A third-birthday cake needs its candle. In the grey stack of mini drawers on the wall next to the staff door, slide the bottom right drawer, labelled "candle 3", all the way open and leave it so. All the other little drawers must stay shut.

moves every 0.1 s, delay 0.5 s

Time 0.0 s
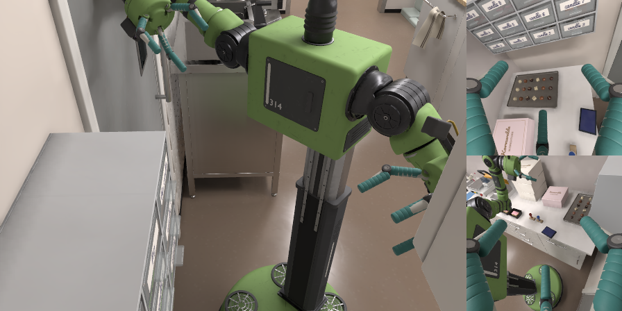C539 R481584429559538429434472430102e451580537 L556609348411536472466489594102e627653377

hold
L490506500503501498500
L473515500507502494492
L454524501511503490500
L440531503513503488492
L435533506514503488500
L436532510513502490500
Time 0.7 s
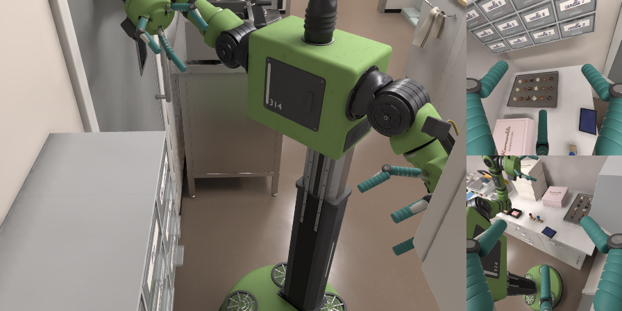C539 R481584429559538429434472430102e451580537 L556609348411536472466489594102e627653377

L440529512512502492493e508430476
L451524511510501494500e506433480
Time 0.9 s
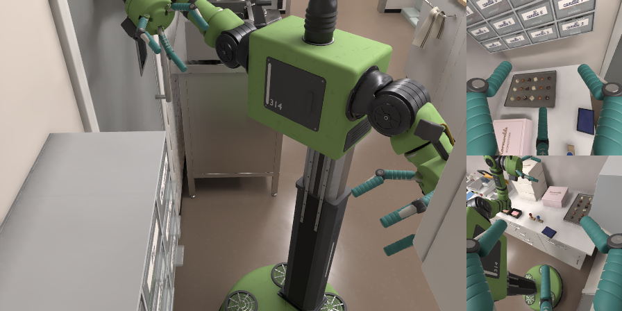C539 R481584429559538429434472430102e451580537 L552611348412540475467487594094e628652377

L462519509508500496500e495453482
L470515506507499497500
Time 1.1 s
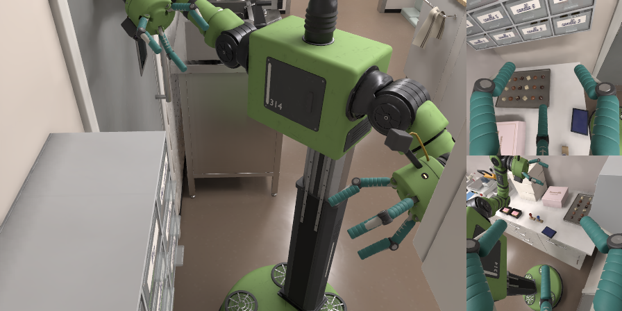C539 R481584429559538429434472430102e451580537 L543615348414547479468482593087e629647374

L472512506506499498500
L468512507506500498492
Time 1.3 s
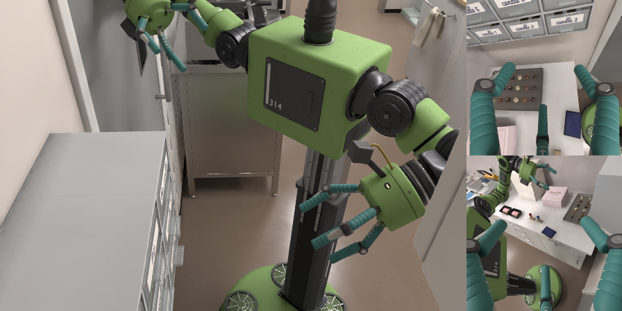C539 R480584429559538429434472430102e451580537 L533620350417553484468478592084e630639370

L456516511507500497500
L444519515508500495500
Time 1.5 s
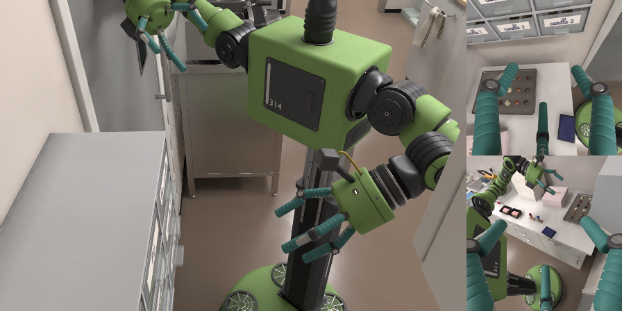C539 R481584429559538429434472430102e451580537 L525624352419557488468474591080e632628366

L440519518508500495500
L445516517507500495500
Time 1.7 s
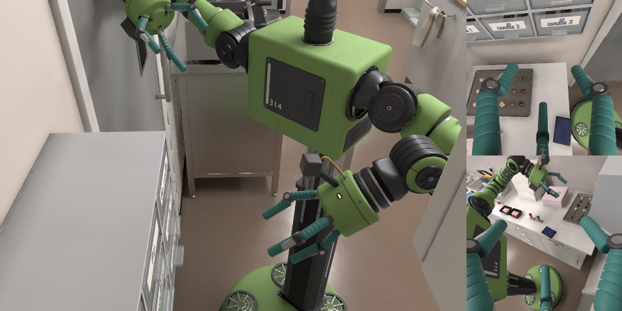C539 R481584429559538429434472430102e451580537 L521626353420559489467471590080e630623364

L462511513
hold
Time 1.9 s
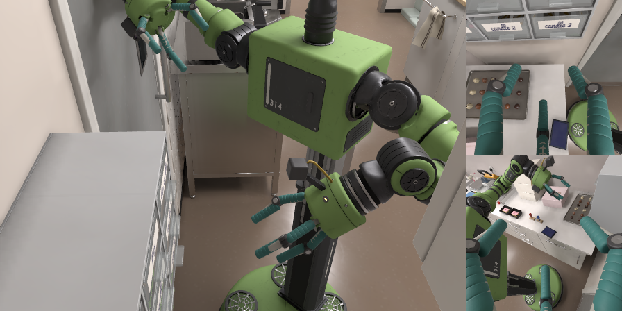C539 R481584429559538429434472430102e451580537 L516628353420560491467469589072e624626361

hold
hold
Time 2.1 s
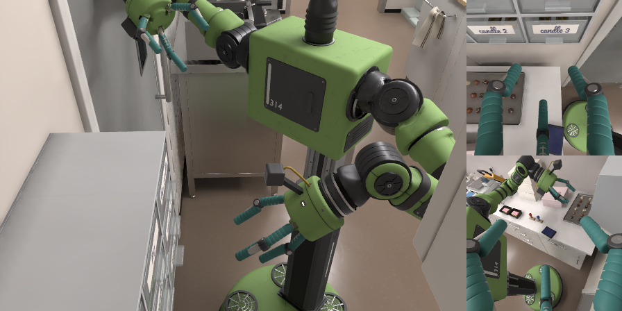C539 R481584429559538429434472430102e451580537 L510630355421561493466466588072e615632357

hold
hold
